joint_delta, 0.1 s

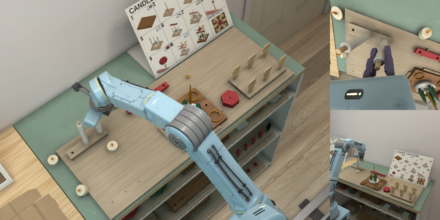R joints -14 36 -3 77 -5 57 141, 689 151 140, 30 17 -94, 49 -87 0, 16. Torso joints 451. Base. Camera -111 452 1400, 44 -32 -84, -65 -76 -5

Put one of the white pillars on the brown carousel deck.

R501481494491488533489484 B500500500
